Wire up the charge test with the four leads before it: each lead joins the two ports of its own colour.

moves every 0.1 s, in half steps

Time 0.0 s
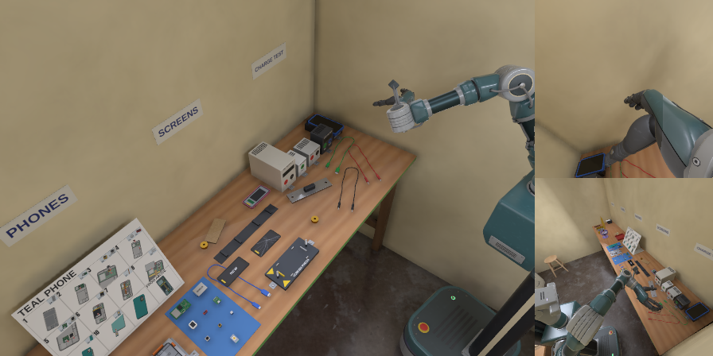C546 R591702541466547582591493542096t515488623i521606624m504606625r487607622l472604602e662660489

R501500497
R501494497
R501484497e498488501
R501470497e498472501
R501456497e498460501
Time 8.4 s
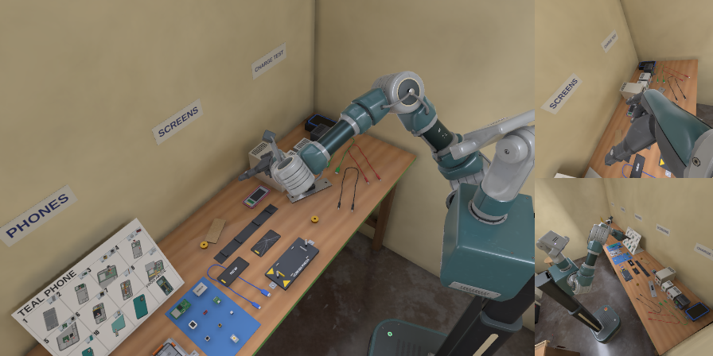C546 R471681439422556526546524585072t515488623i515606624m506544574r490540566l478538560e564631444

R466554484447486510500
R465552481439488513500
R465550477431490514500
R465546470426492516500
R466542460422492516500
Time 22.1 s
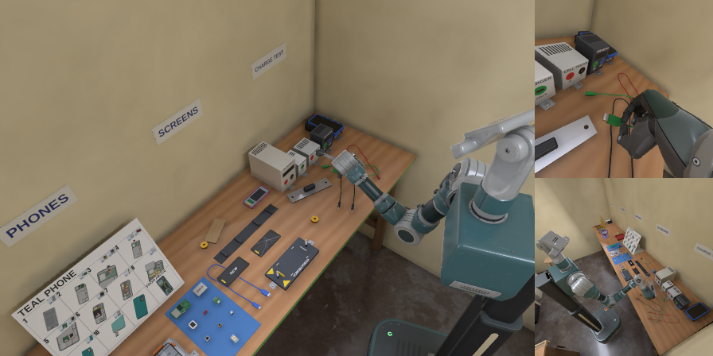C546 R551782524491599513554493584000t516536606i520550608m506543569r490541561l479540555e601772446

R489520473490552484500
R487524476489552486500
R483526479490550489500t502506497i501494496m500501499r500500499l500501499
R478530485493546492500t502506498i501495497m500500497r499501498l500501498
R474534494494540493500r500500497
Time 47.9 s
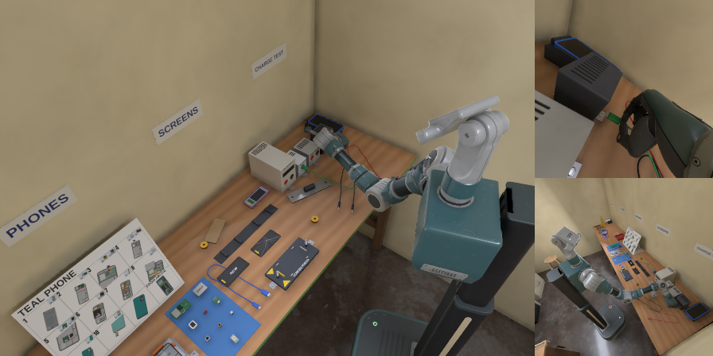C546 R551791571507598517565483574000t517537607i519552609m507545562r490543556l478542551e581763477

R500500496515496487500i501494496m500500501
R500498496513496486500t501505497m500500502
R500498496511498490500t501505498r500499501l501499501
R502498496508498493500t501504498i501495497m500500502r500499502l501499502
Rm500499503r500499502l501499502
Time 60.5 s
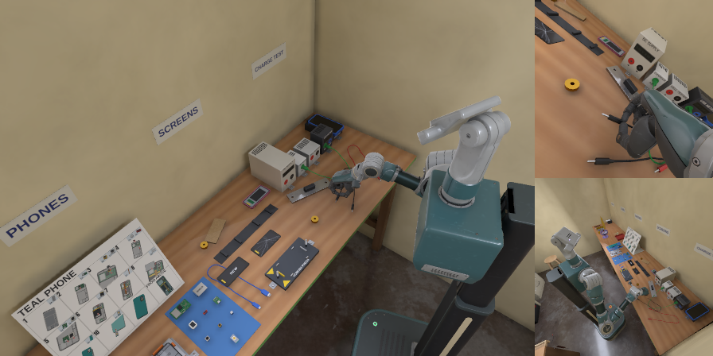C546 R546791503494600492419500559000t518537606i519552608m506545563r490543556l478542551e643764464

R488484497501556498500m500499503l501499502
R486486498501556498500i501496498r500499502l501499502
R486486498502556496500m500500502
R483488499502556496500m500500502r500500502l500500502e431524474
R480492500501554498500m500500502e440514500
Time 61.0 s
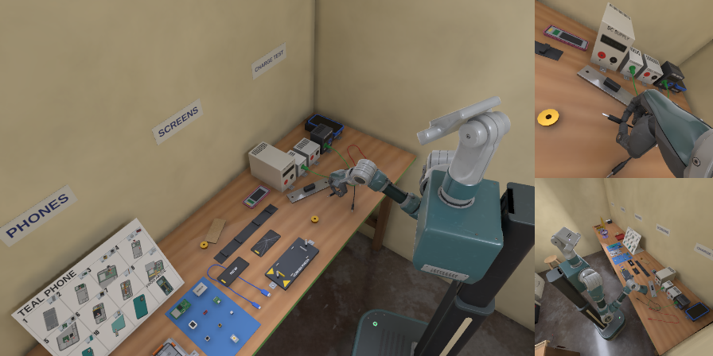C546 R542787503493600496457501590000t518537606i519552608m506544567r490542559l479541554e626773452

R479498499501554498500m500500502e449506523
R480500500501556498500r500499501l501499501e443504522
R480502500499556497500e440502520
R479504501499556497500e433502510
R479508501499556497500e428504497
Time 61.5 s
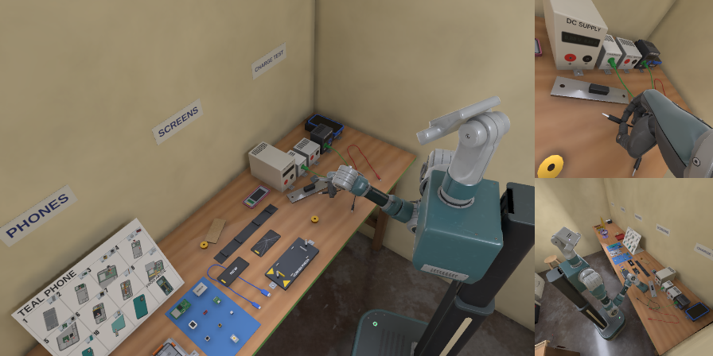C546 R538787504493600499501501600000t518537606i519552608m506544568r490541561l479540555e611774456

R479508501499556497500m500500499r500500499l500501499
R483508503499556497500m500500498r500501498
R483508503499556497500l500501498
R484510506499556497500m500500498e420492469
R483510508500554500500e410488453
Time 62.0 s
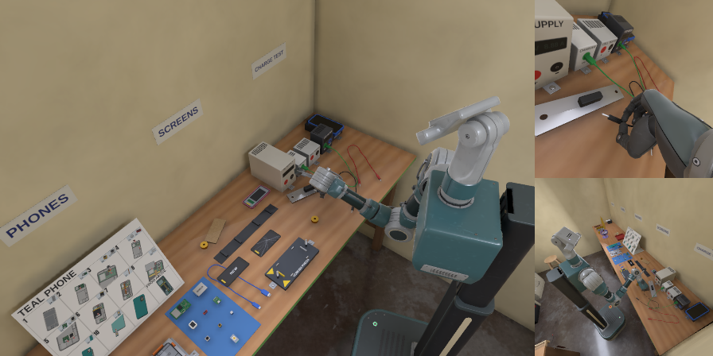C546 R532790506496600502553501585000t518537606i519552608m507544566r490542559l479541553e591774450

R480512508500550500500t501505498i501495497r499500499l500500499e410482453
R478512509499544497500t501506498m500501498r499501498e419478470
R475510515499526497500l500501498e445478500
R476508517500510500500m500501498r500501498e470486521
R482504516e486492524
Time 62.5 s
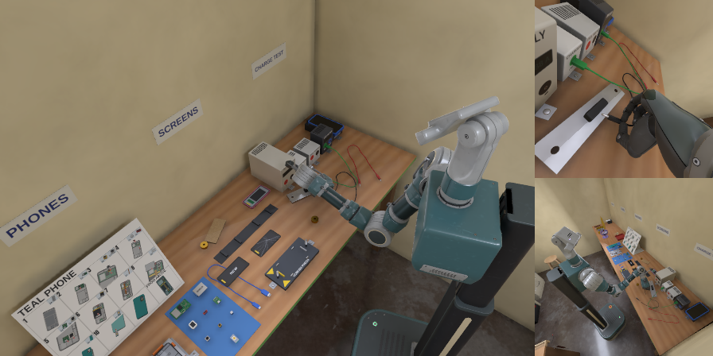C546 R526793509497600503576500565000t518537607i520552608m507545564r490543557l478542552e574770446

R487502509e491494520
R492500503500500500500
hold
R501498498
hold
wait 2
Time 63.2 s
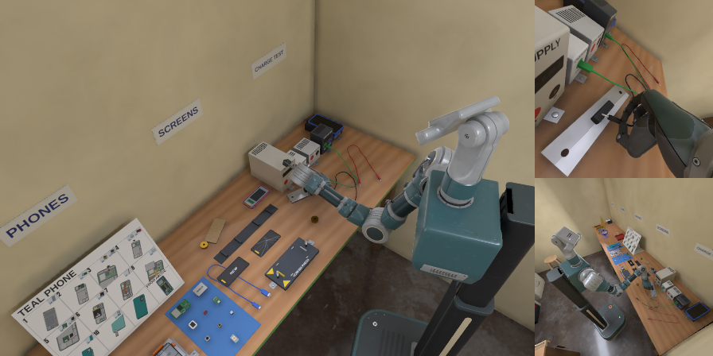C546 R524793511497600503576501564000t518537607i520552608m507545563r490543556l478542551e573769448

R490496511502500501500t500505497
R477494525t500504498i500496498
R467494533502498501500m500499501r500500501l500499501
R465494532m500499502r500499502
R468494531504498502500t501503498i500497498m500499503l501499502
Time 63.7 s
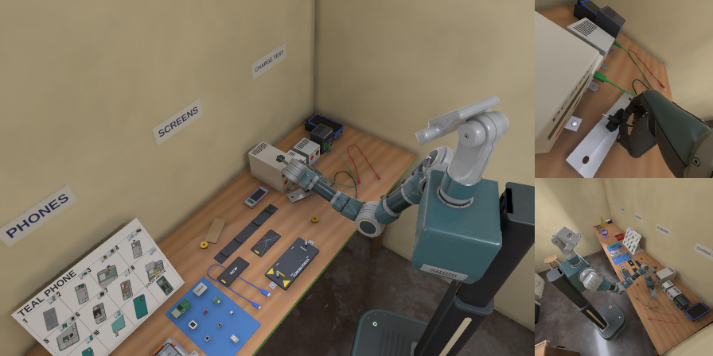C546 R517792518497600503576500565000t517537607i519552608m507544565r490542558l478541552e567765452

R472496527504498502500r500499502
R477498520m500500502l501500502
R483496512r500500501
R491498505r500500501
Rm500500501
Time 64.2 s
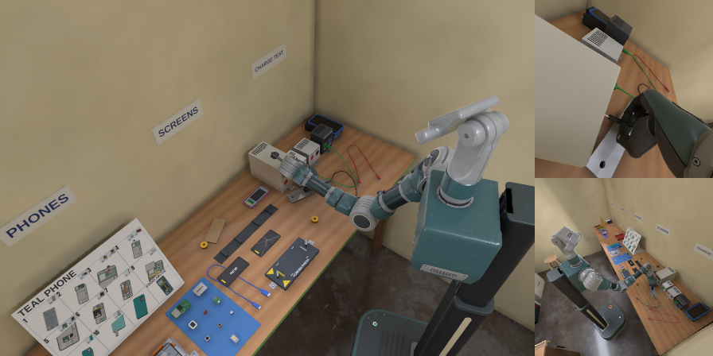C546 R513792522496600505575500566000t517537606i519552608m507544567r490542560l479541554e563762456

hold
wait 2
R496498503500498500500
R492496507500496500500
R491496509500496500500
R493498506500496500500
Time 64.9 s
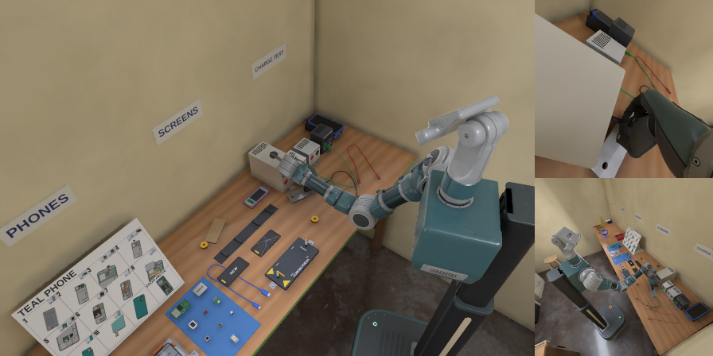C546 R511792524496600504574500567000t517537606i519552608m507544567r490542560l479541554e562761457

R493498506
R494498504
R494498504
R495498502
R497498501
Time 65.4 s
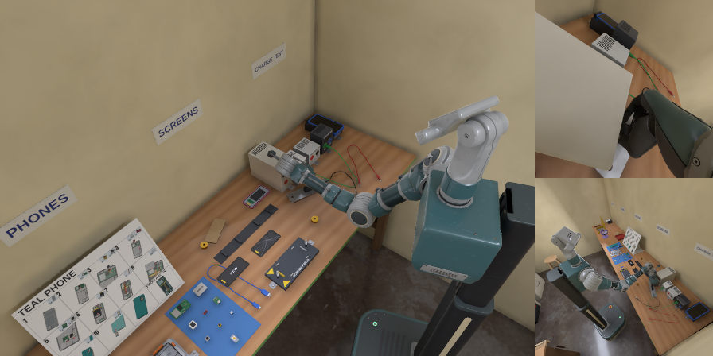C546 R509792525496600504573500568000t517537606i519552608m507544567r490542560l479541554e561760459

hold
hold
hold
hold
R495498502
R488496506
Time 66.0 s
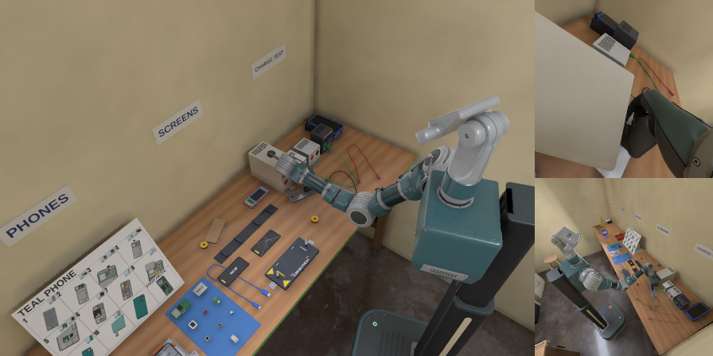C546 R509792526496600504573500568000t517537606i519552608m507544567r490542560l479541554e560760459

R485496508
R485496508i501496498
R485496508t501504499
R484494510t501504498i501495497m500500499r500500499l500500499
R481494511t501505498m500500498r500501498
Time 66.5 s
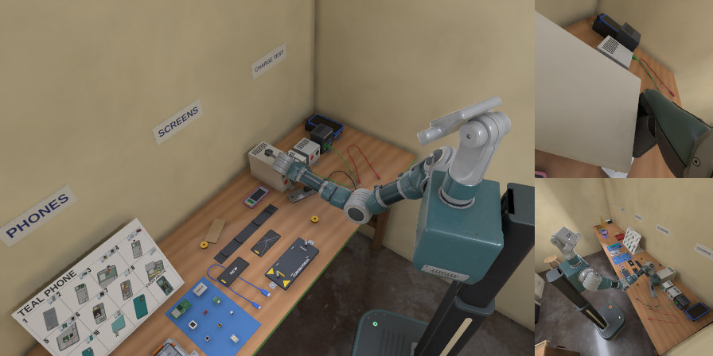C546 R507792527497600504574500568000t516538606i519553609m507544567r490542560l478541554e558757461

R482494509i501494496m500500497r500501497l500501498
Rm500500497l500501498
R483496512m500501498r500501498
Rm500501498l500500499
hold
hold
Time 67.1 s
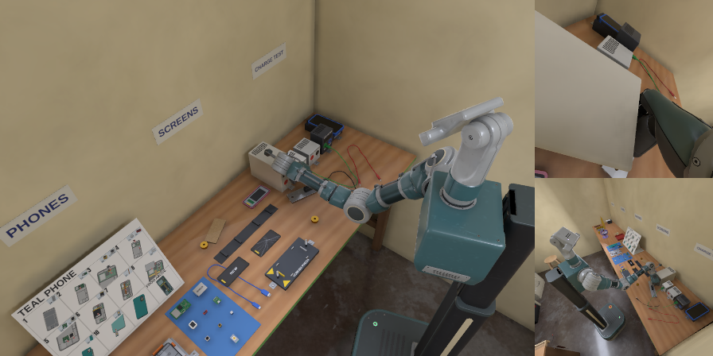C546 R507791527497600504574500567000t516539606i519554609m507545563r490543556l478541551e557756461

R495498506t501502499i501496498
R504500500t500499500i500499500m500500501
R507500499i500501500
R509496495t500498500i500502500
R520478485500496500500t500498500i499503500
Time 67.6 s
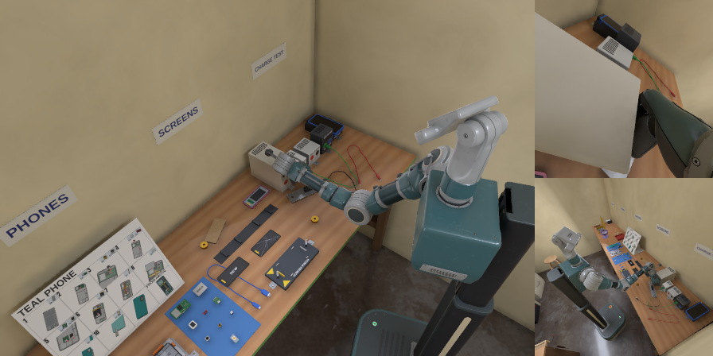C546 R507791527496600504573500568000t516537606i519555609m507545564r490543556l478541551e558758460

R534462476500490500500t500497500i499503500
R542456473503474504500t501495500i499507499m500499504r500498503l500500502
R544460477506458507500t501499500i500502499m500499507r500499503l500499503e572544492
R547466480506450510500t501495500i499506499m500499507r500498506
R549472481507450512500t501494501i500505500m500500506r500499505l501498505
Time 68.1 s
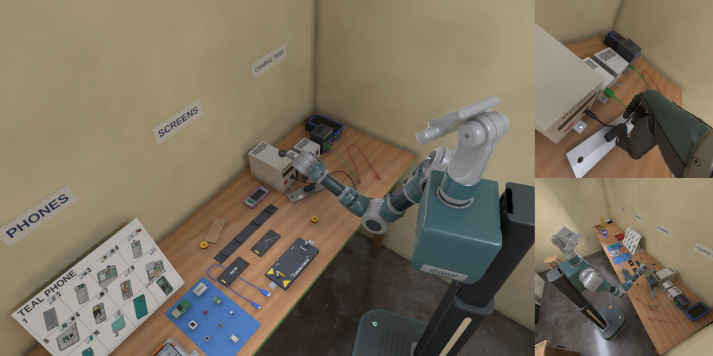C546 R518782522489599505549501587006t517532606i518562608m507544571r490541561l478540554e573768457

R551478482508450515500m500499503r500500504l501499503
R552480483509450518500t501497500i500502500m499500502r500500502l500500503e617530505
R552482483507450519500r500500502l500500502e637518529
R552486483505448518500t500500499m500500501e640506531
R554492484501448516500e630498515
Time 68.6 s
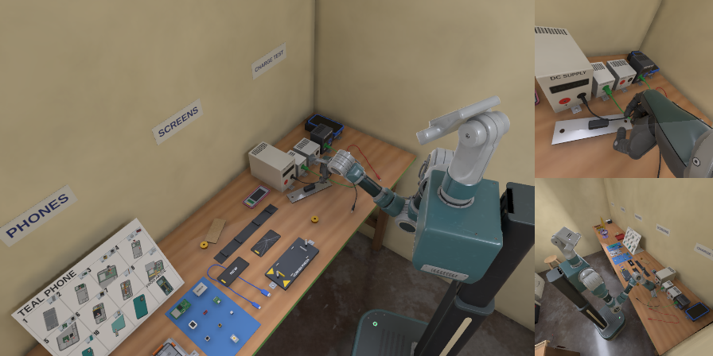C546 R531778518472596502506500600011t518528606i518566608m506543574r490541565l478539559e604774459

R554494484500448513500r500499501l501500501
R554496484499448506500
R554498484499446502500
R552502483502446496500
R551504482503446493500
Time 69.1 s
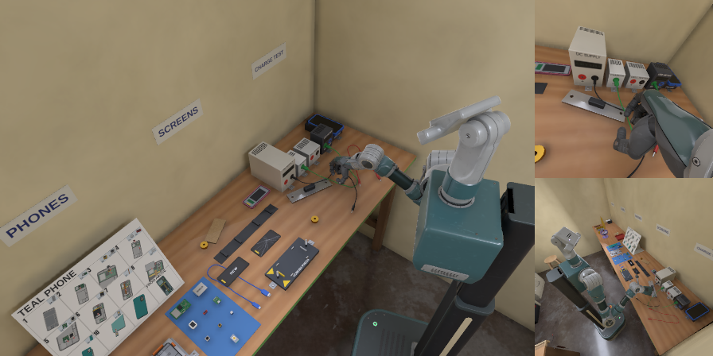C546 R544778513473595488459500591011t518528606i518566608m506543574r490540566l479539559e632769462

R548508483505448489500
R546510482508448488500
R544516481510448487500
R544520481512450488500
R542526482511450490500
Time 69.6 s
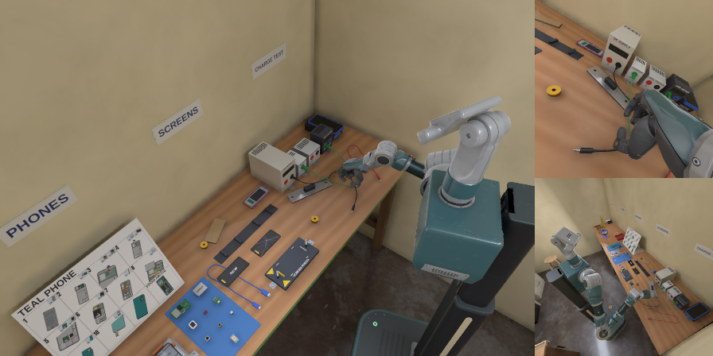C546 R557782509489599487423500564011t518528606i518566608m506543574r490540566l479539559e652757467

R539530483511450492500
R536536484507452494500
R531542486504460497500
R519542487501476498500
R510536489500490500500
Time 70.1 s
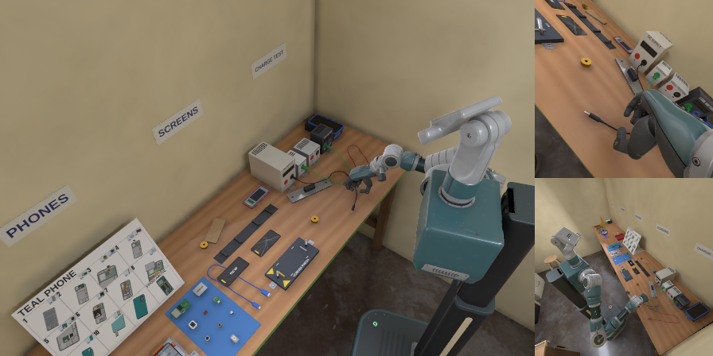C546 R565791506497599489406501535011t518528606i518566608m506543574r490540566l479539559e663747469

R504526491
R503518495
hold
hold
R499500497
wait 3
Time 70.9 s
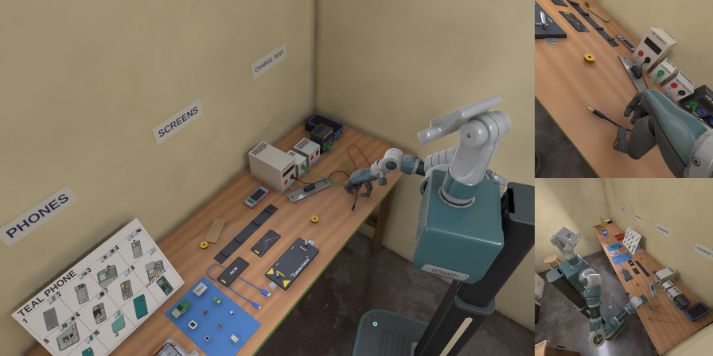C546 R565795505496599489406500535011t518528606i518566608m506543574r490540566l479539559e664748467

R493504488
R488512474502502501500
R484522468503504499500
R486530469503504499500
R489534477503504499500
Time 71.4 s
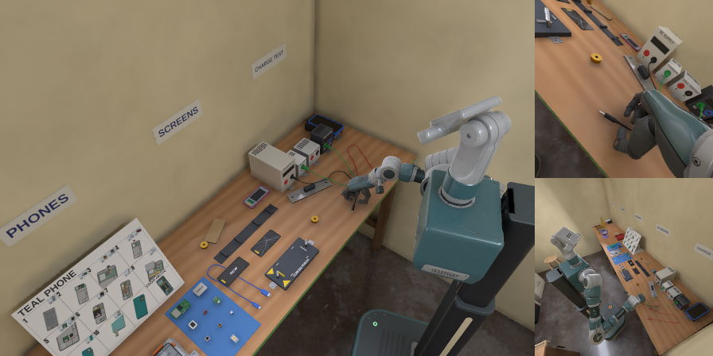C546 R562800499496599490407500537011t518528606i518566608m506543574r490540566l479539559e662751463

R493534486
R496520494500502500500
R497508496
hold
Rt500502501i500498500
Rt500504501i500495501
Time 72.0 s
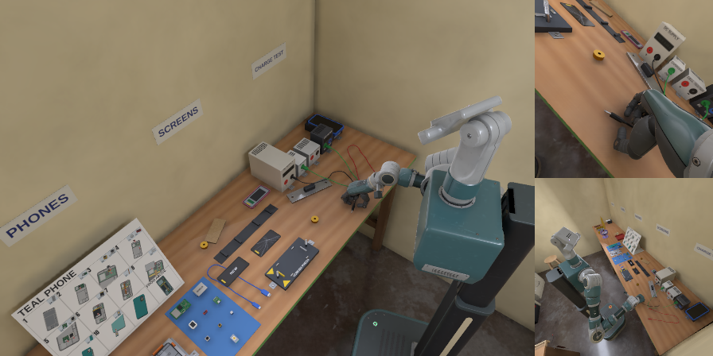C546 R562803498496599491408500538011t517528606i518565607m506543574r490540566l479539559e661753460

Ri500495500
Rt501504500i501495500
Ri501495500
Rt500503500i500495500
R501504498i500495500
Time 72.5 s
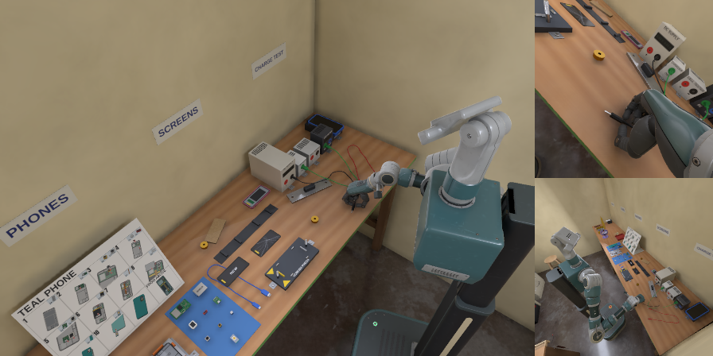C546 R562803498496599490408500538002t518533606i519557607m507543574r490540566l479539559e661753460

Rt500503501i500496501
Rt500503500i501496500
Rt500504500i500496500
Rt500500499i500499499
Rt501503498i501496498m500500498r500500498l500500499
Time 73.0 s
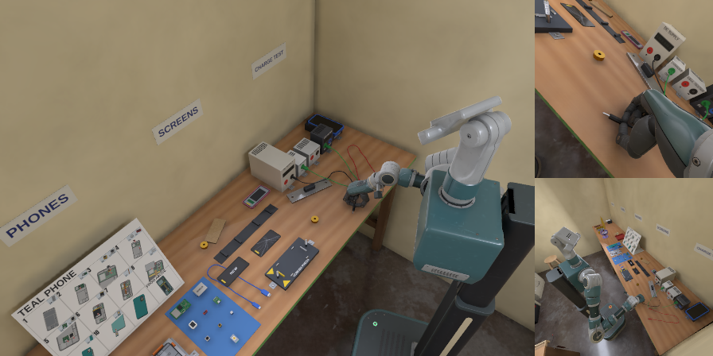C546 R562803498496599490408500538000t517536606i519553608m507543574r490540566l479539559e661753460

Rt501507496i501493495m500500497r500500497l500500497
Rt501509496i502492496m500500497
Rt501509496i502492496m500500497r500500497l501500497
Ri501492496m500500497r500500497
Rt501507497i498494497m500500497l501501498
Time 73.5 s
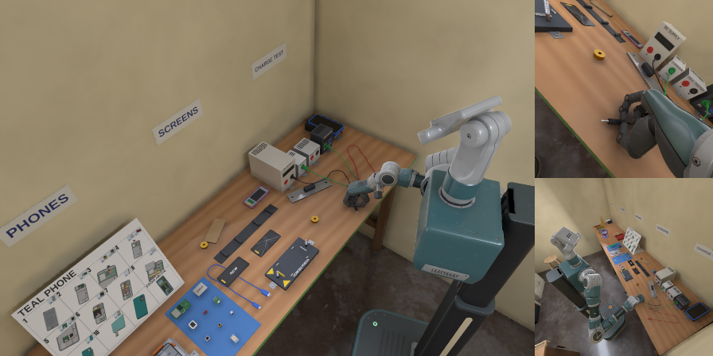C546 R562803498496599490408500538000t517537605i523551606m507543569r491540562l479539556e661753460

Rt501504499i497497499m500500497r500500497l500500498
Rt501503499i497498499r499501498l500501498
R500502500
R500494500i499497499m500501501r499501501l500500501
R500482500
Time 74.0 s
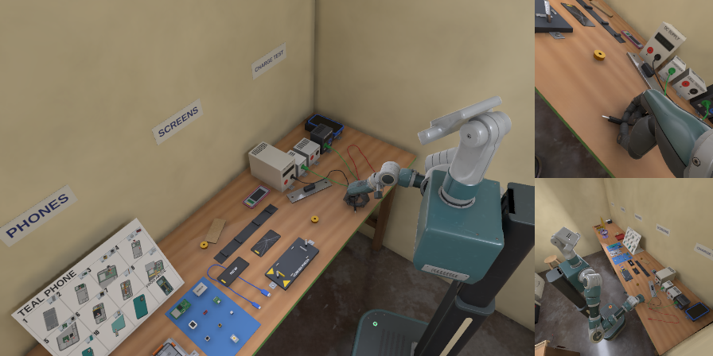C546 R562803498496599490408500538000t516537605i519552607m507543567r490541559l479541554e661753460

R500458504500504500500m500500502
R501438507500512500500t502505499i501495498m499500500r500501499
R501434512497528501500m500500498r500501498l500501498
R503442517494544504500t501505498m500500497r500501497
R503450526490552506500t501506498i501495497m500500497l500501498
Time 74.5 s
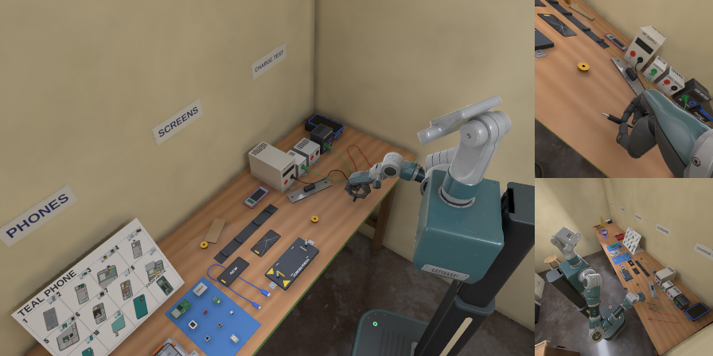C546 R562789501493599489416500554000t517537606i519551608m506544566r490542559l478541553e660755458

R505456531489554510500m500501498r500501498l500501498
R505460536487554514500m500501498
R505466540489556515500
R505474545491556514500r500501499
R505480549492554512500t501506497i501494496
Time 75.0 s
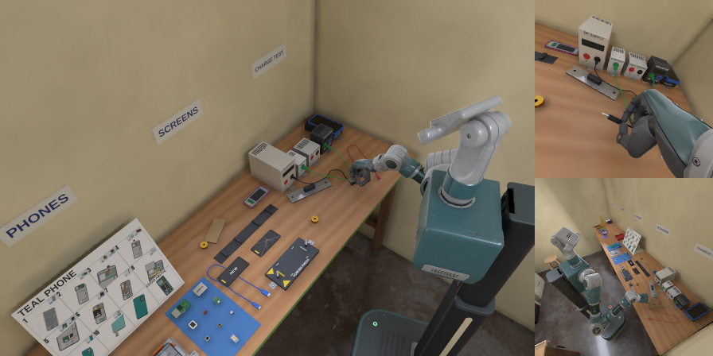C546 R563780510476596487452500588000t517537607i519552608m506545563r490543557l478542551e651763451

R505488551496556509500
R504496553497556505500t501505497i501495497
R498506550501556498500t501506497i501494496
R496512551502556492500i501495497e431524520
R492518549500556487500i501494496e429518533
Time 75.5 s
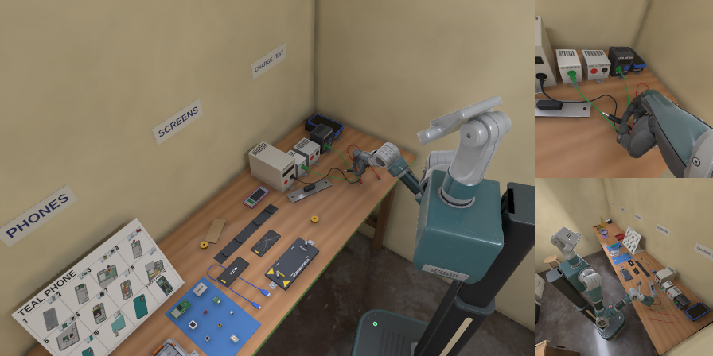C546 R563779524469595499500501600000t517537606i519552608m506545563r490543556l478542551e634771450

R491522547498556481500t501505498i501495497m500500499e421516540
R488526543496554480500t501506497i501494496
R487528542494554480500t501507496i501493495
R482530542493554481500t501506497i501494496
R478530541492554483500t502507496i502493495
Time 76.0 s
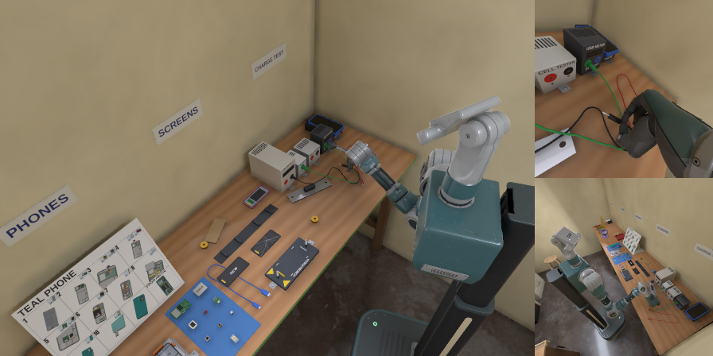C546 R561786537487599506547501588000t517537606i519551608m507545562r490543556l478542551e612774460

R474530541494550488500t501507496
R470528539496542494500t501508496i501492495
R470520535499526497500t501505497i498495497
R474510527500510500500
R480504519i498495497
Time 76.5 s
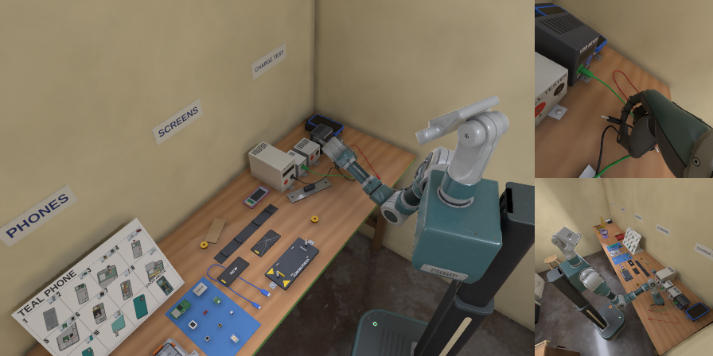C546 R554792546495600506571500570000t517537606i522551608m507545562r490543556l478542551e593770467

R487502509
R494500504
hold
hold
hold
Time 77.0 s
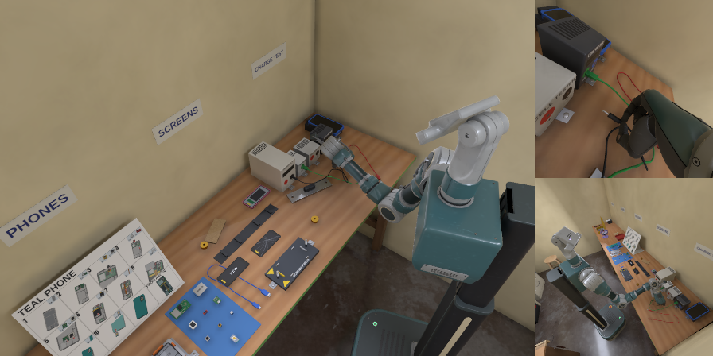C546 R552793548494600506571500570000t517537606i519551608m507545562r490543556l478542551e592769469

hold
hold
hold
R489496508500496500500t501505498i501495497m500500501e499492517
R479496521500492500500i501496497
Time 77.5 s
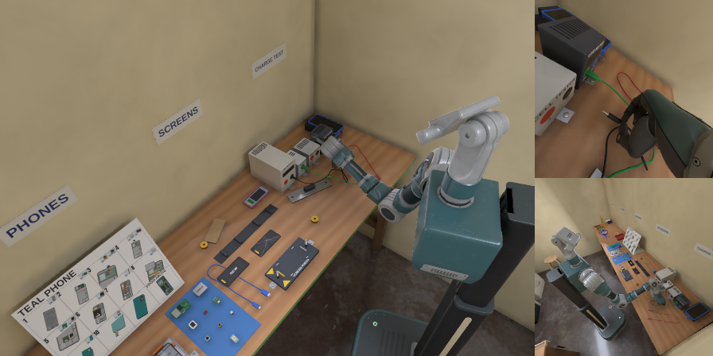C546 R551793549494600506570500571000t517537606i519551608m507545562r490543556l478542551e592769469

R472494531502490501500t501504498m500500502r500499501l501499501
R469494532502488501500i501496498m500500502r500499502
R469494527502488501500t500504499m500500503l501499502
R473494525501490503500r500500502
R478496518499492502500t500503499i500497498m500499502l500500502
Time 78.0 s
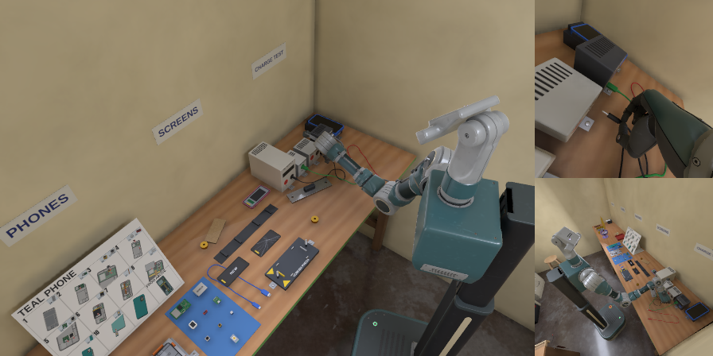C546 R543792557493600506563500577000t518537607i519552609m507545566r490542558l479541553e587765475

R485496513500494500500m500499502r500499502
R494498504502496501500
Rl501499501
hold
R501498498
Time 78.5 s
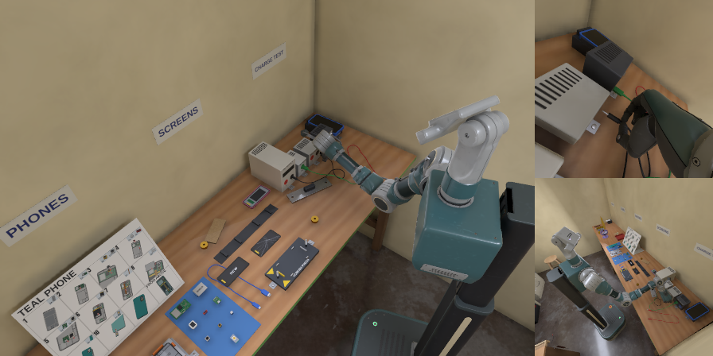C546 R541792559492600506561500579000t517537607i519552609m507543568r490541560l479540555e586764477

hold
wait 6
R502496501498500499500
R499494502499502497500
R496494505
R494498504
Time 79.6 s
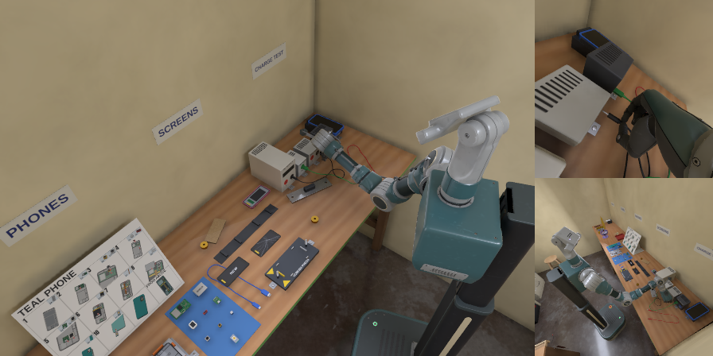C546 R541791560494600505562500579000t517537607i519552609m507543568r490541560l479540555e585764478

R496498505
R496498503
hold
hold
hold
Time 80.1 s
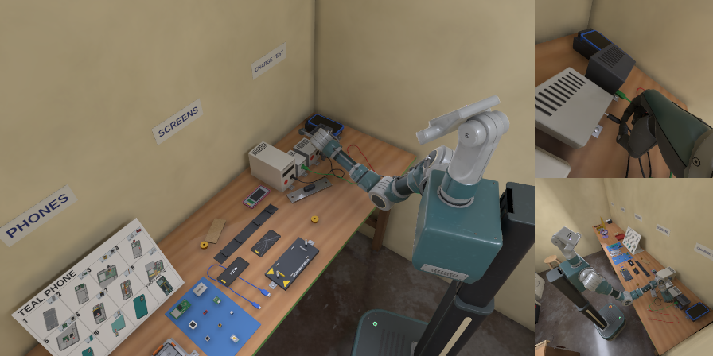C546 R540791561494600505562500579000t517537607i519552609m507543568r490541560l479540555e584763478

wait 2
R493498501500506500500t501504498i501496498
R488498506500514500500t501505497i501496497m500501499r500501499l500501499
R486496507500518500500i501495497m500501498r500501498l500501498
R483496508500516500500t501506497i501494496
R485496508500512500500m500500497r500501497l500501498
